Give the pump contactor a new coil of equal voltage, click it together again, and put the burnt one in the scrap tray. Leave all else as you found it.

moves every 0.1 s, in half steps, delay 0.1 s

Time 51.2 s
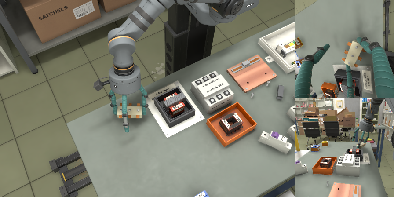C559 R472745377498593464415518550104e516655437

R555428508502480499500
R586446513502470499500
R608470517502464499500
R617488519501462498500
R617500519501460498500
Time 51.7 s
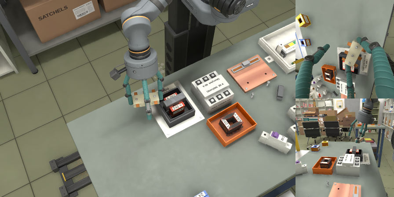C559 R492730380506593465406517529104e528644443

R610508518501460498500
R591516516499468498500
R566520511499478498500
R535516506499488498500
R511510503502494499500
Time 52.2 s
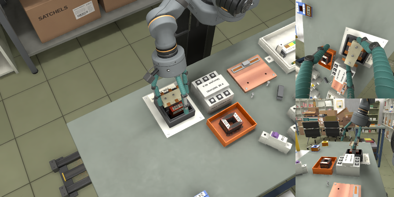C559 R515733384516593467402518501104e540640446

hold
R500502500500500500500
hold
hold
hold
